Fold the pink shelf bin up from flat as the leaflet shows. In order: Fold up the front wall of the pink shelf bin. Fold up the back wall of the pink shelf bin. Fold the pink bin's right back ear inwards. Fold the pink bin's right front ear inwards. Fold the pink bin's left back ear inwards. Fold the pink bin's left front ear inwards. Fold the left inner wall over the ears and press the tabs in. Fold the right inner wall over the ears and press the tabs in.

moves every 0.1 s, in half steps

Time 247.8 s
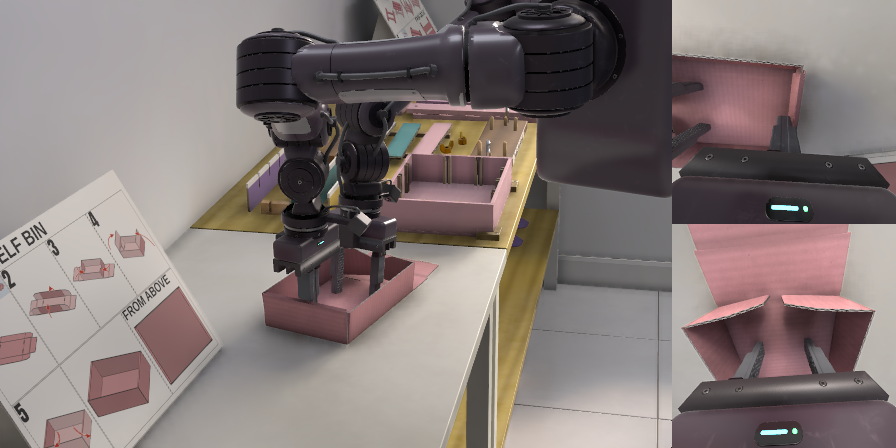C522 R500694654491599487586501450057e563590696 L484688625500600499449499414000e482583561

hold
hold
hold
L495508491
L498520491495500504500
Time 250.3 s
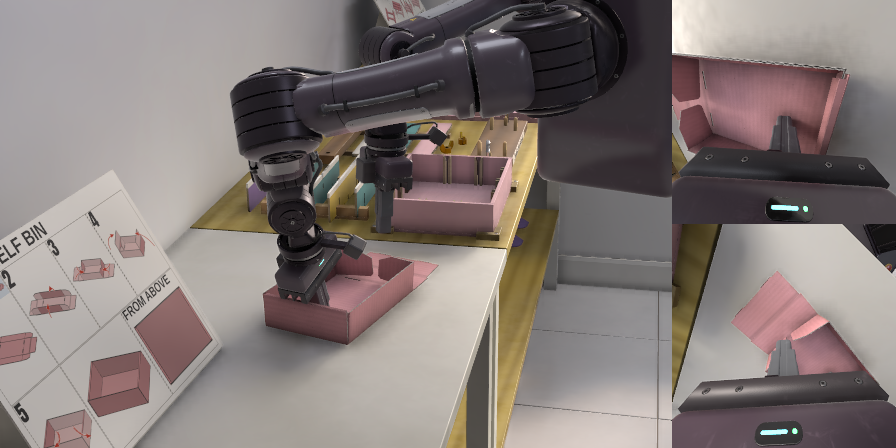C522 R514675675495600495534497406000e580582709 L489694634517594529453534419000e481591550

R530506555501536494500e528500514
R530508552501536494500e524498512
R530514552502536496500
R527524548502538496500
R522536541502538496500
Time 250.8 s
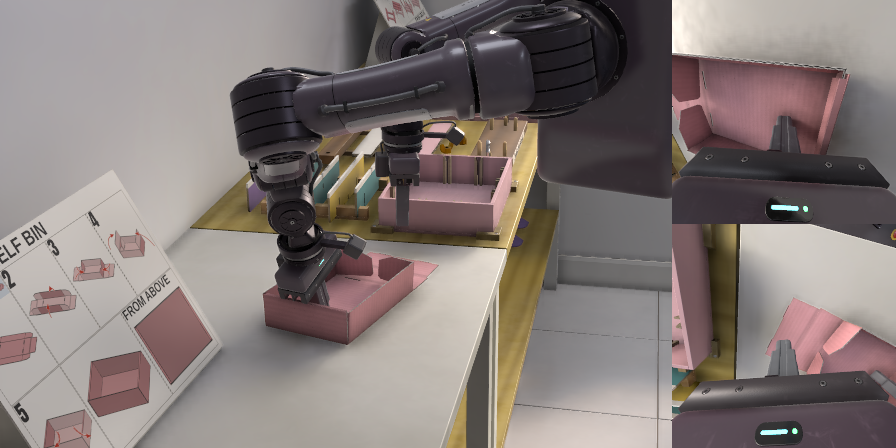C522 R522679690498600498498498400000e588583712 L489694635517594529453534419000e481591550

R518548529501536494500
R511554517501536494500
R505550509502536496500
R501538504502534496500
R501520502502520499500
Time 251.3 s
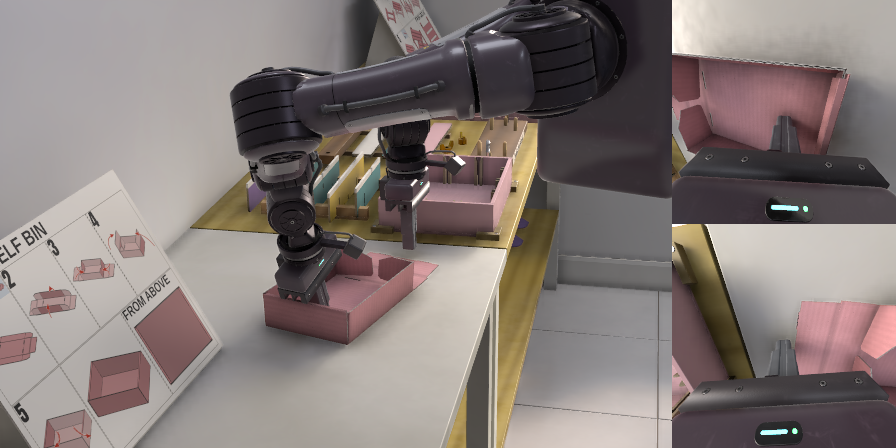C522 R524692695502600499464499407000e587590711 L489694635517594529453534419000e481591550

R503506500500506500500
hold
R500498500
R499500498
R496510498502498499500 L504514499
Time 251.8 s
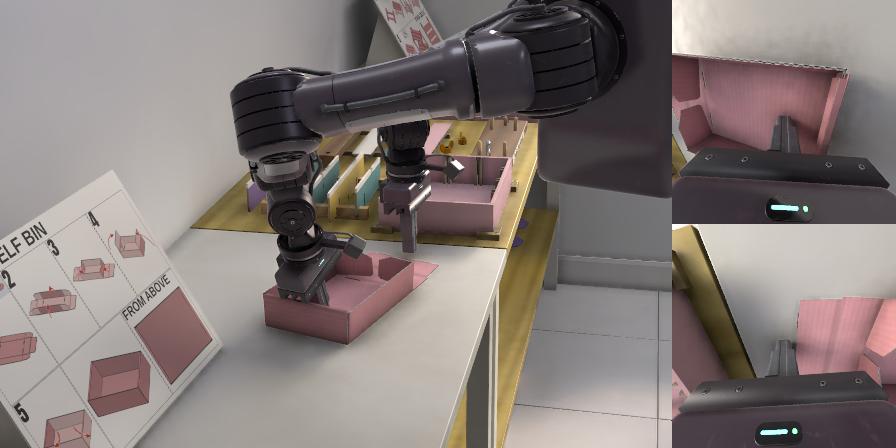C522 R524693695502600498462499408000e587591711 L489694635517594529453534419000e481591550

R495518496 L506520498
R492514493 L506520498
R494506492
R491504489500500500500
R492502486
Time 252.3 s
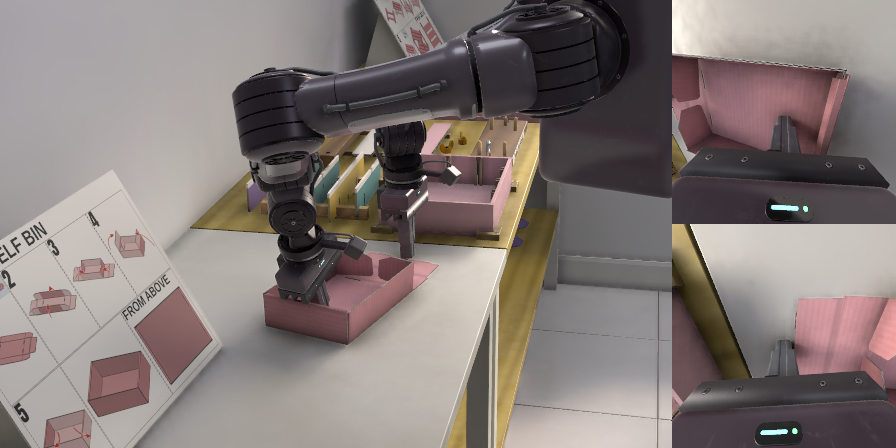C522 R523695694503600500462501407000e584592709 L489694635517594530453534419000e481591550

R493498488504498515500e517490509
R497492492511498530500e553490522
R495484491511500537500e567496524
R493478488510502535500e564496521
R492476483500512526500e545496513
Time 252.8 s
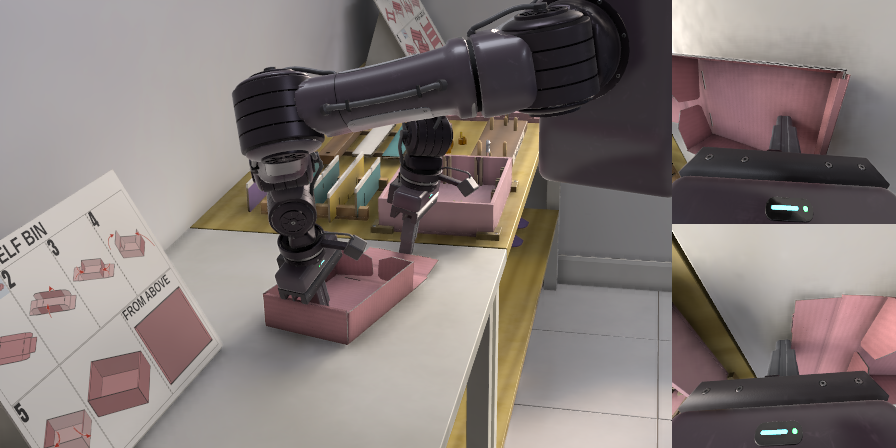C522 R522693693480597510461501408000e597590714 L489694635517594529453534419000e481591550

R491474479485522517500
R489476476474518512500
R488480474468508515500
R488486474466502519500
R486494473468500515500
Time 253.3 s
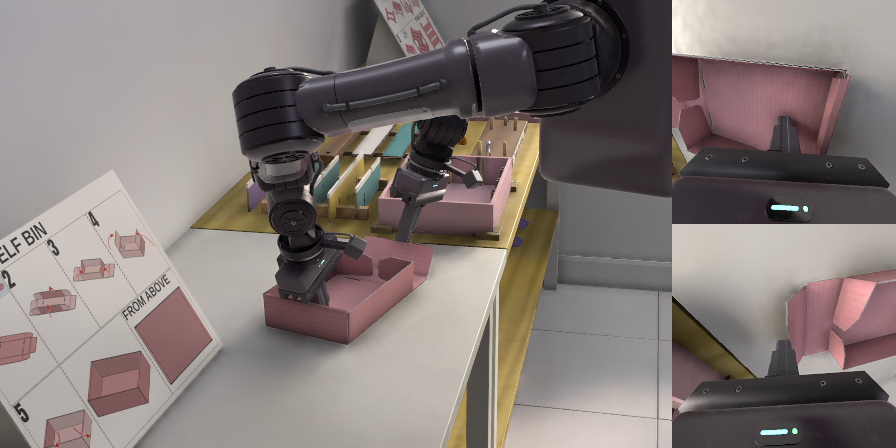C522 R520687689466594492452475416000e608590715 L489694635517594529453534419000e481591550

R486510473476496498500
R483520468481490482500
R480496465482488474500
R479462466485490474500
R475452458492494483500e443480489
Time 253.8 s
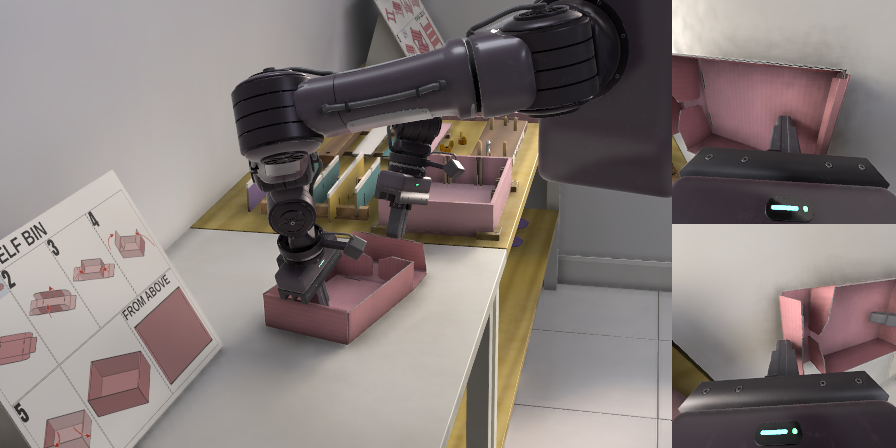C522 R516686680481594472453466419000e596591713 L489694635517594529453534419000e481591550

R472460451e454482490
R470474445
R469488443
R472500451
R478508462
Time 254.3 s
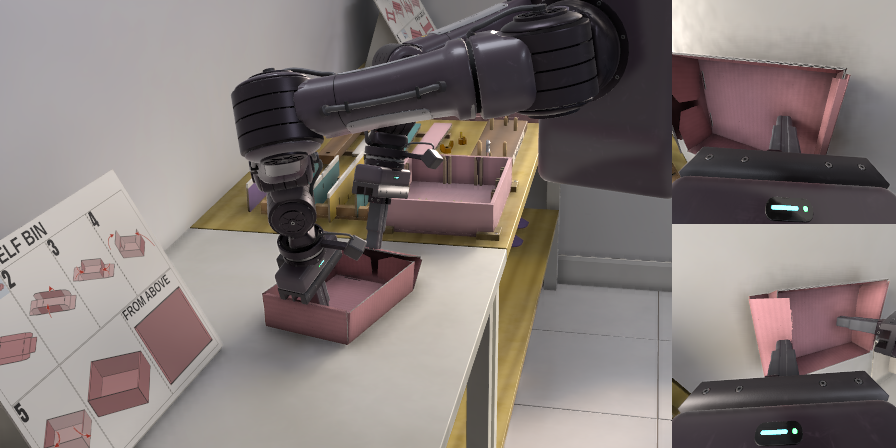C522 R508680667483594471453467418000e585590710 L489694635517594530453534419000e481591550

R486512473
R491514482
R495516491
R500518497
hold
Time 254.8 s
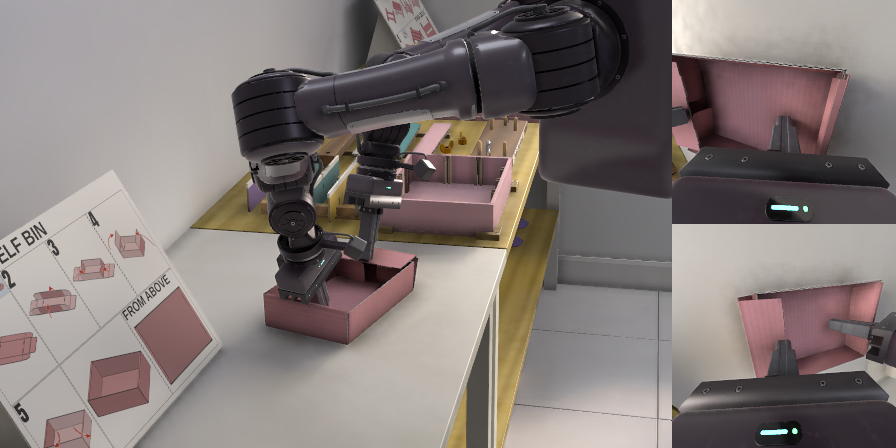C522 R505682662483594471453466418000e581592708 L489694635517594530453534419000e481591550

R502514503
hold
hold
R500502500
R499492496
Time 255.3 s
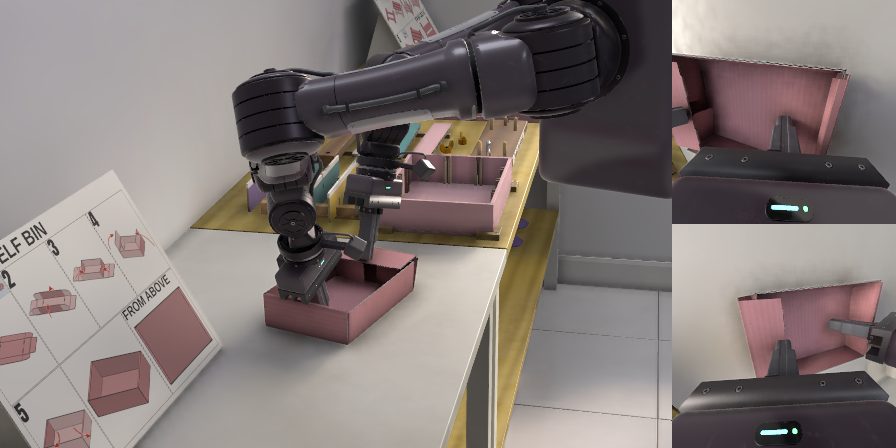C522 R505682661483594471453466418000e581592708 L489694635517594530453534419000e481591550

R496490488
R492490483
R490496480
R491502485
R495512491
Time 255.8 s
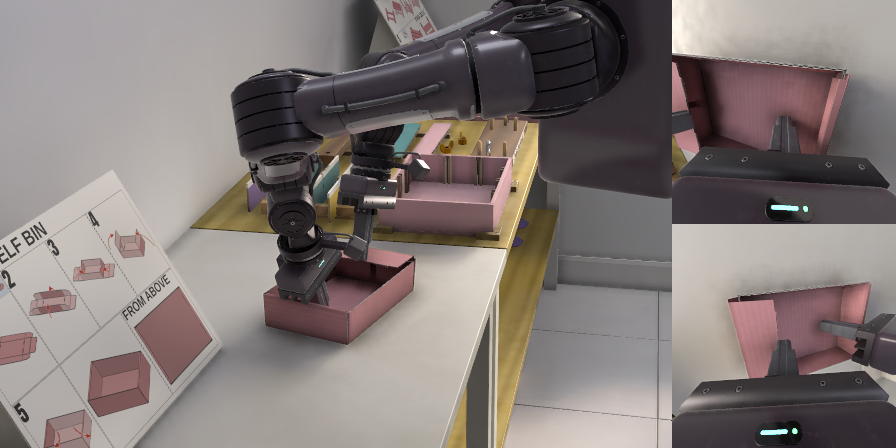C522 R502680657483594471453467418000e578592707 L489694635517594530453534419000e481591550

R500518500
R503524508
R506524511e502506499
R503514508
hold
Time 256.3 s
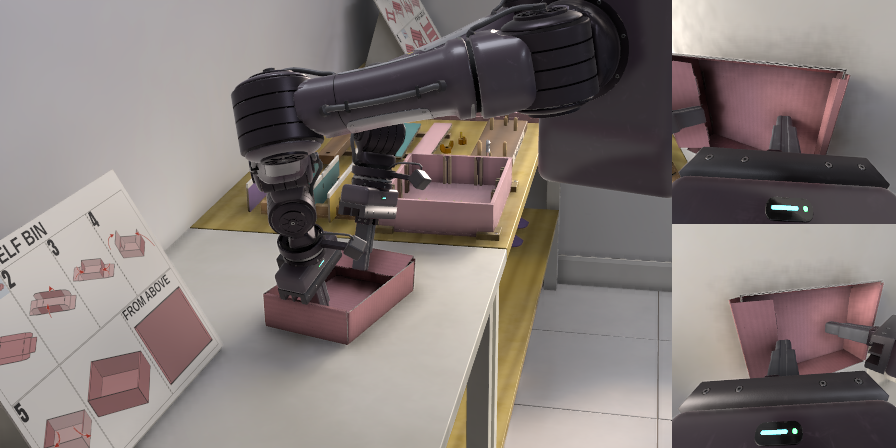C522 R503685658483594471453466418000e578594706 L489694635517594530453534419000e481591550

hold
R507500512
R510496520
R516494528
R516494528
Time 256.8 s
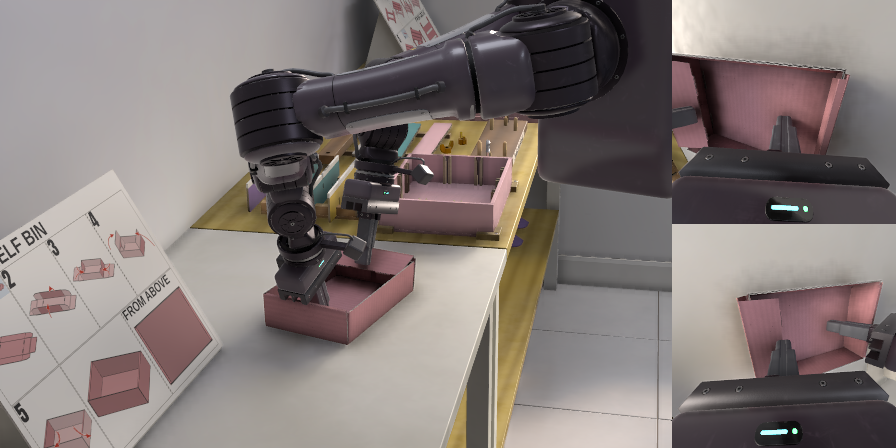C522 R504683660482594470453465419000e580593707 L489694635517594530453535419000e481591550

R512504519
R504514505
R500518497
R497520492
R498520494
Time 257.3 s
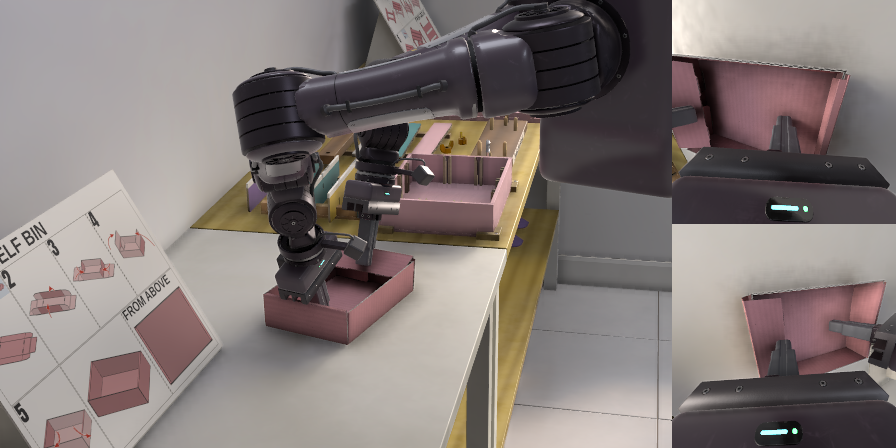C522 R504685660483594471453466418000e580593707 L489694635517594530453534419000e481591550

R500514497
hold
hold
R505502506497500502500 L505520494
R507502512492500503500 L501520489
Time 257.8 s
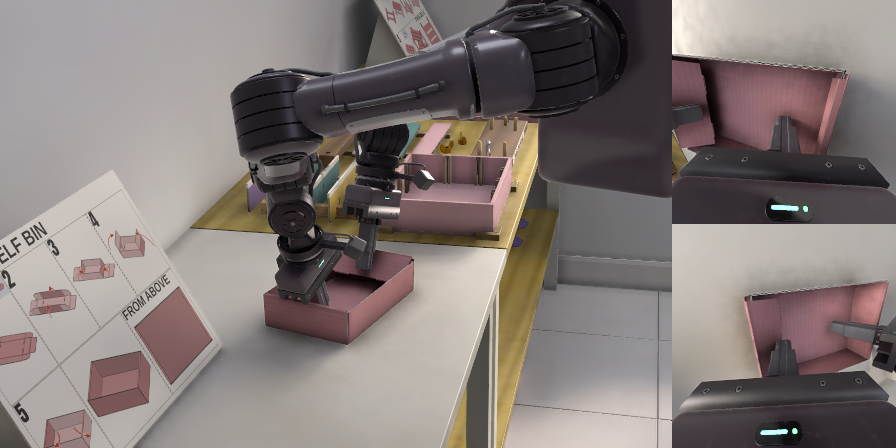C522 R504686660482593469454464419000e581594707 L489694635517594530453535419000e481591549

R509502515492500503500
R510502520495500504500
R510506520498502501500
R510512520 L500520487
R512518519e497496500
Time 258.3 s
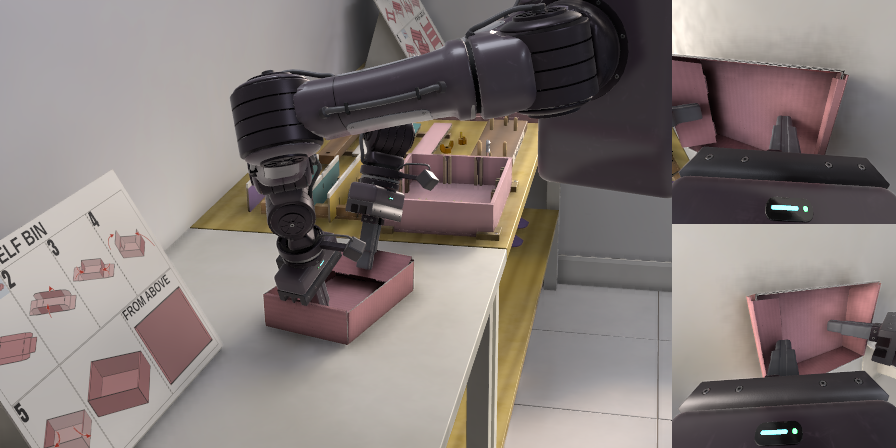C522 R504686661478591463455458421000e585595709 L489694634518593531453536419000e481592549

R513526520
R512524516
R511520514508500494500
R509516515519500488500
R512510519531502481500
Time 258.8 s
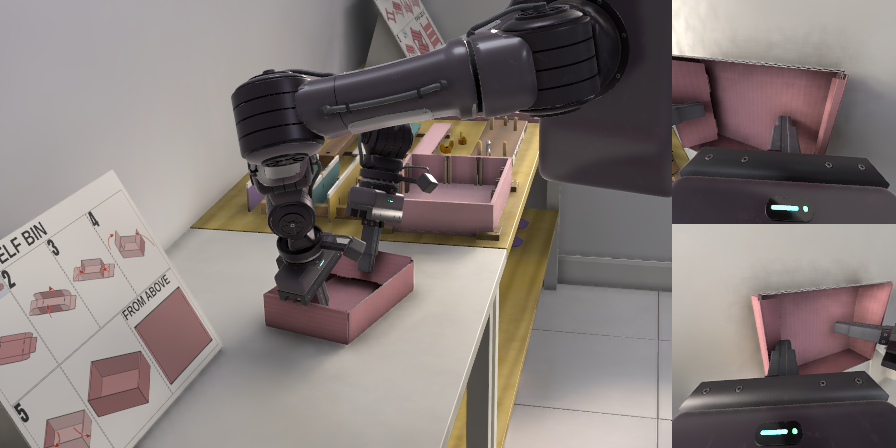C522 R505687662482594470454465418000e583594708 L489694635518593531453536420000e481591549

R513506523538502478500
R514502525537502479500
R514500525526502485500
hold
hold
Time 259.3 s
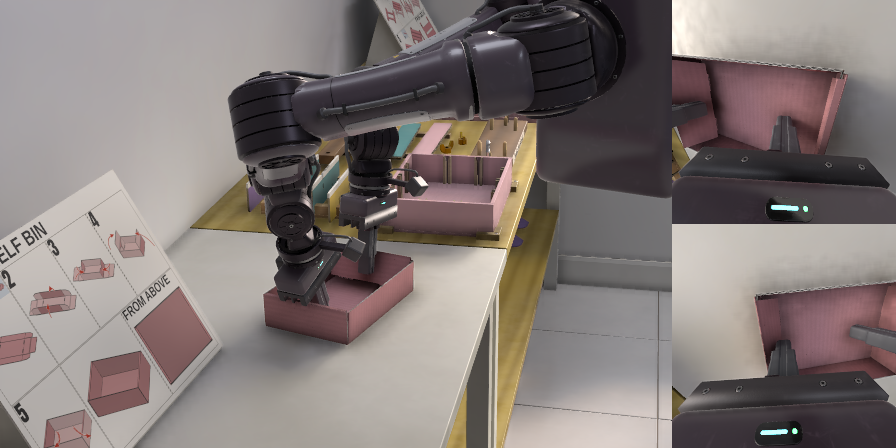C522 R505688662492599488451486414000e572592702 L489694634518593532453536420000e481591548

R513498523
hold
hold
hold
hold
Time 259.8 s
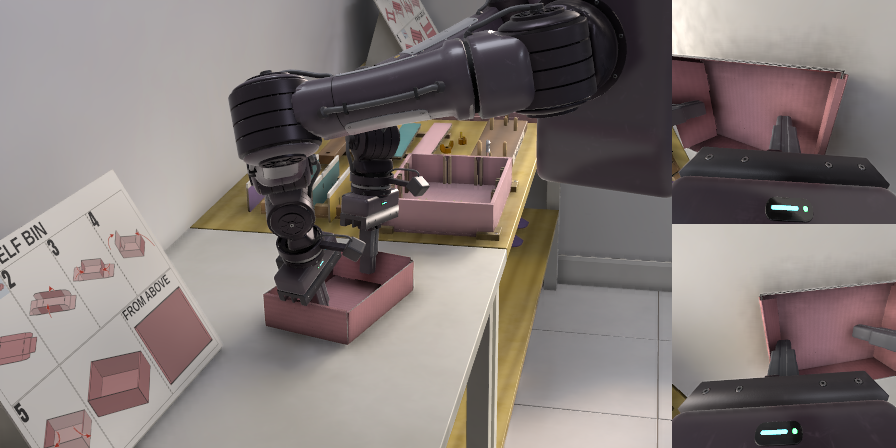C522 R506688663493599488451486414000e572592703 L489694635518593531453536420000e481591548

hold
hold
hold
hold
hold
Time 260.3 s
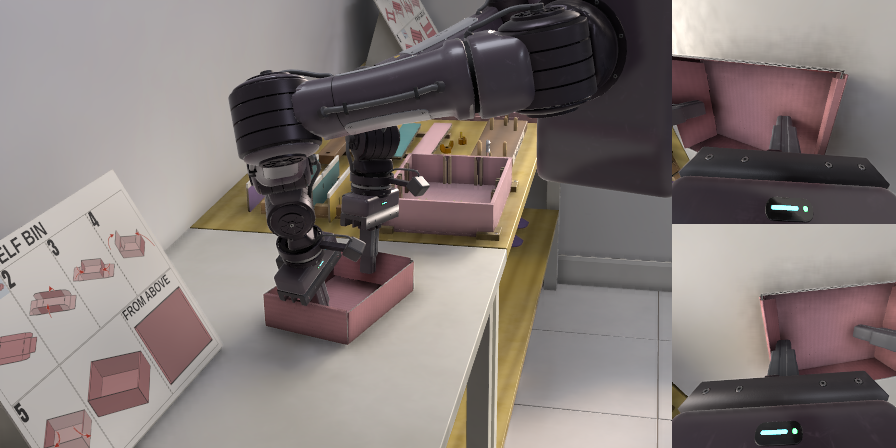C522 R506688663493599489451487414000e572592703 L489694635518593531453536420000e481591548

hold
R507496515503500498500
hold
R505494509498500501500
R501488502483502508500
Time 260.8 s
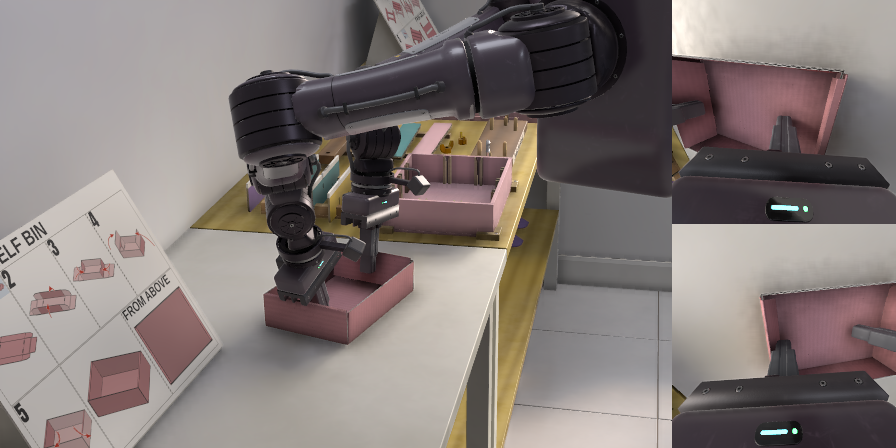C522 R506688663491599485451483414000e573592703 L489694635518593531453536420000e481591548

R500486500474502512500
R501492502472500516500
R501502502480500513500
R501514502e511506504
R501518502
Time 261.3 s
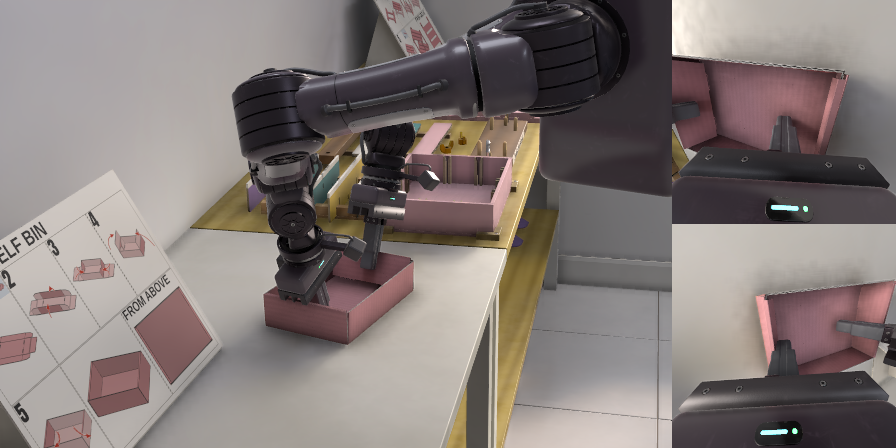C522 R506687663481593469453463419000e583594708 L489694635517594531452535419000e481591549

R501518502503500498500
hold
hold
R502518499497500500500
R502518493
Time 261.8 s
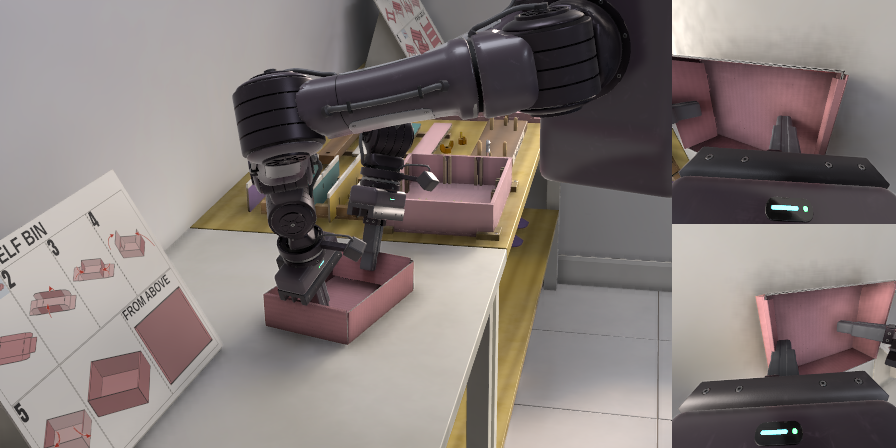C522 R506687663482593468453463419000e583594708 L489694635517593531452536420000e481592549

R502518493498500501500
hold
hold
hold
hold
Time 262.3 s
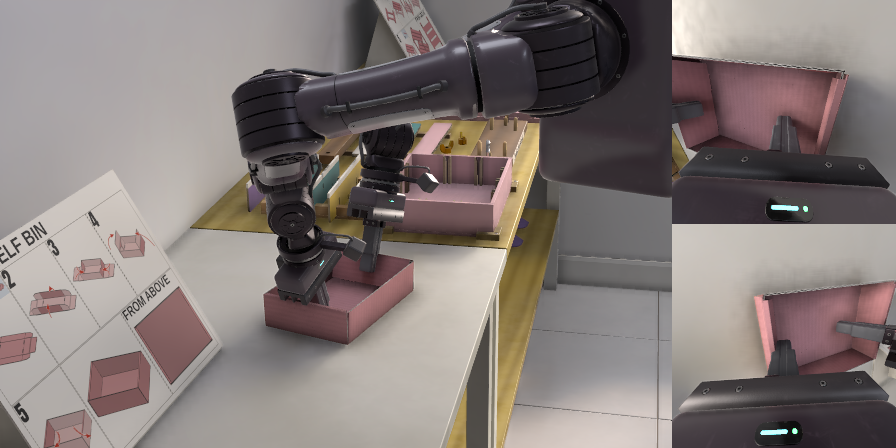C522 R505688662481593468454463420000e583595708 L489694635518593531453536419000e481592549

hold
hold
hold
R506514501511500491500
R506512505523500484500
R506510508529500482500
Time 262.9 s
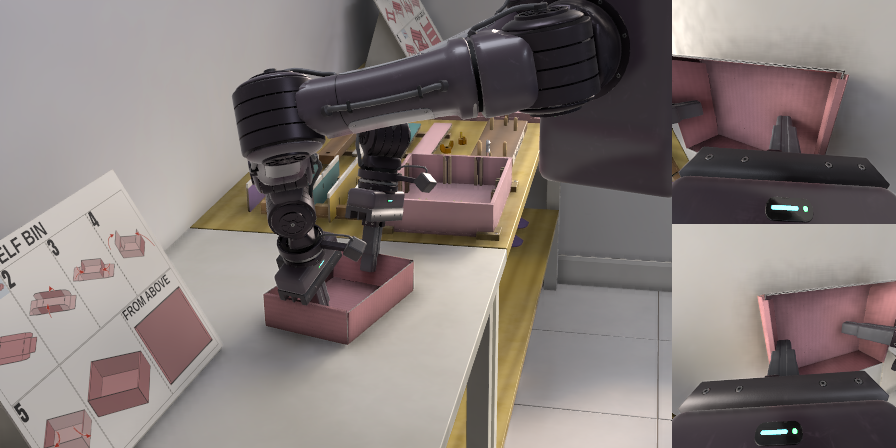C522 R506688663486596476452473417000e578594706 L489694635517594531453535419000e481591549

R506506511532500483500
R508504514534500481500
R509502515532500483500
R507500512520500490500e465484474
R506498511e484490489
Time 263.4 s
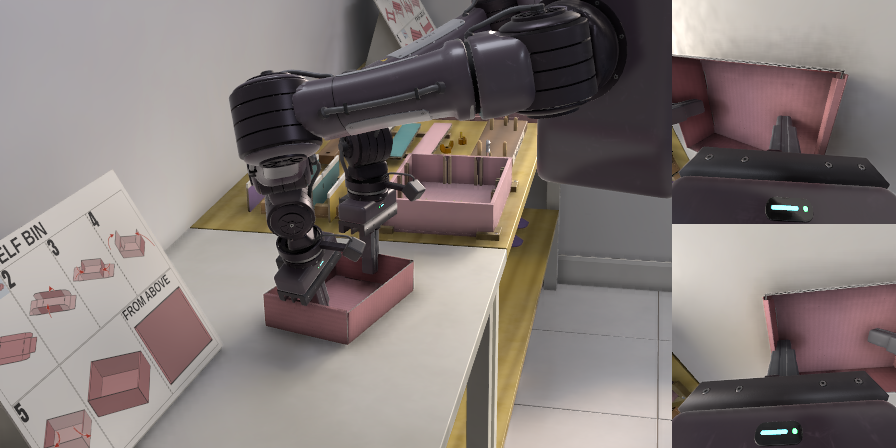C522 R507689665501600501450502413000e565590698 L489694635518593531453536420000e481592548

R505498509503500498500
hold
hold
R506508508
R505518506503500498500
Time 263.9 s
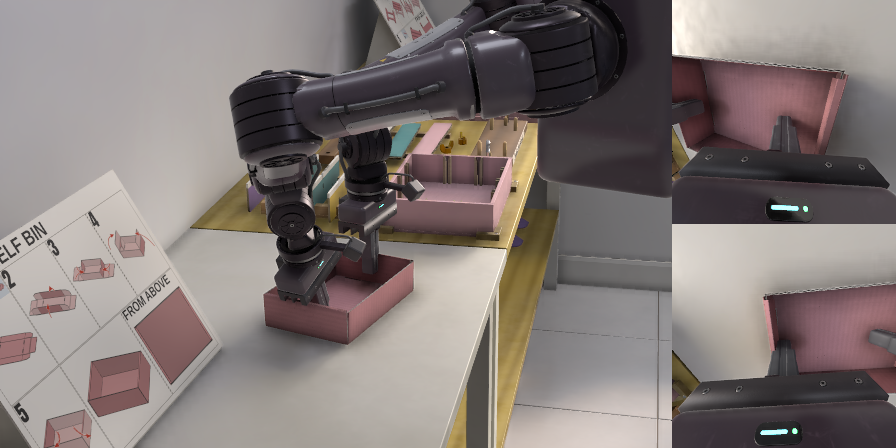C522 R507689665501600502450502413000e565590697 L489694635518593531453536420000e481591548

R508524507
R509530508
hold
R509528508
hold
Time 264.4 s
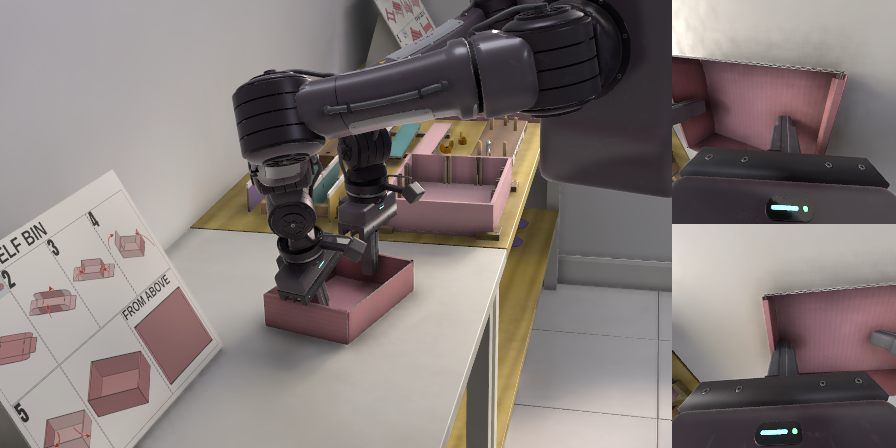C522 R507689665501600503450503413000e564591696 L489694635517593532453536420000e481592549

hold
hold
R504508502
R502484496 L501514492
R499448496 L502480509
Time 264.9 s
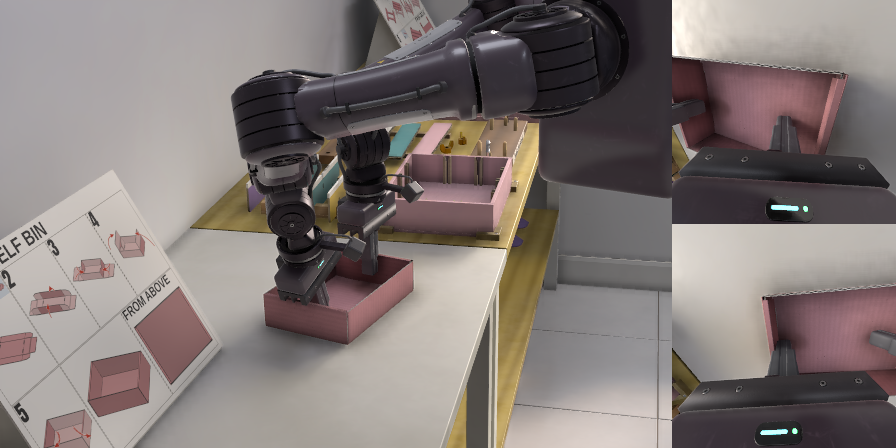C522 R507688665502600503450504413000e563591696 L489694635518593531453536419000e481592549

R499418496501500502540e499448508 L502442526497500502540e496468524
R502422496501500502540e496438505 L504414522500500503540e495454509
R506440498500500500540e494446499 L505412496498500501540e494456489
R512452499500500500540e496454498 L501428466500500500540e495466461
R513456500500500500540e504452502 L499442443500500500540e499470443
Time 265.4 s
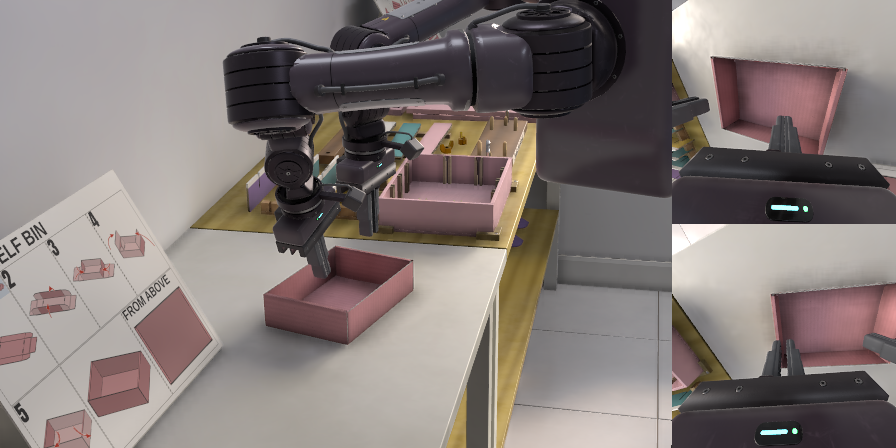C522 R507670664502600504450504413015e564576699 L489675635517594530453534419006e480581545

R524466504500500500540e509458505 L497452431500500500540e503470432
R537476509499500498531e520464512 L498458428500500500539
R540484509e521480514 L498466436
R535490509e521490514 L501472449
R519496505e511498507 L501484472
